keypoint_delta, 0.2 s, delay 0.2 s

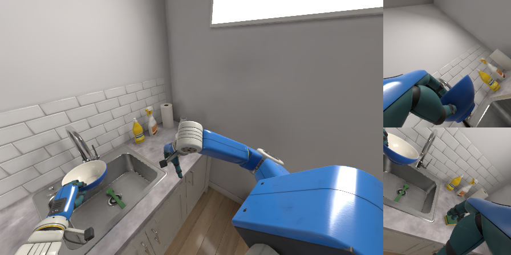R -74 403 362, 0 100 0, -55 0 84, 96, tips 15 -12 123, 21 106 124, 4 106 125. L -408 456 285, -26 68 68, 25 73 -63, 0, tips 16 -39 123, 20 -54 124, 6 -54 124. Base. Head -33 31. Camera 685, 0 52 85, 100 0 0

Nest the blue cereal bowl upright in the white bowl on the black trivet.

R501499499501501500501500500 L502499498499498501499498501t506466481i499522489m499512493 B541385429
